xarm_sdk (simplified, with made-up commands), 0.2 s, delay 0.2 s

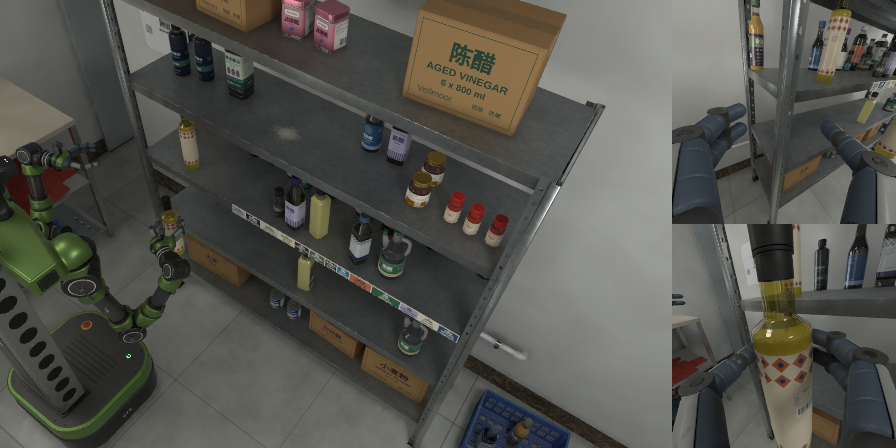R 463 -215 924, 85 53 1, 53 -85 0, 52, tips 0 -35 144, 12 34 146, -12 34 146. L 507 233 977, 84 -53 -9, -53 -85 0, 82, tips 0 50 145, 12 -49 147, -12 -49 146. Base. Camera -385 -1367 2442, 59 31 -74, 54 -84 8
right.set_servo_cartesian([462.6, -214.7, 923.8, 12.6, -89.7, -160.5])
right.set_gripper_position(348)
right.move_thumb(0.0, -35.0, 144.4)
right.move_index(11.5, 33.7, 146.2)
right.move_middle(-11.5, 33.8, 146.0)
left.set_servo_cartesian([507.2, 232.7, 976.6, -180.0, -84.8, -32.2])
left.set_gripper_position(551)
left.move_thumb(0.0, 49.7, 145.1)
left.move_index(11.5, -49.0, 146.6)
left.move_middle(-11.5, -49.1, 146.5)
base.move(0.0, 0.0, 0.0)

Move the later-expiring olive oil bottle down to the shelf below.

right.set_servo_cartesian([540.7, -204.9, 842.2, 77.0, -89.6, -244.1])
right.set_gripper_position(250)
right.move_thumb(0.0, 4.5, 128.6)
right.move_index(11.5, 0.8, 135.2)
right.move_middle(-11.5, 0.8, 135.0)
left.set_servo_cartesian([507.0, 233.0, 976.6, -180.0, -84.9, -32.1])
left.set_gripper_position(549)
left.move_thumb(0.0, 50.1, 145.0)
left.move_index(11.5, -48.7, 146.7)
left.move_middle(-11.5, -49.6, 146.5)
base.move(0.1, -0.1, 0.0)
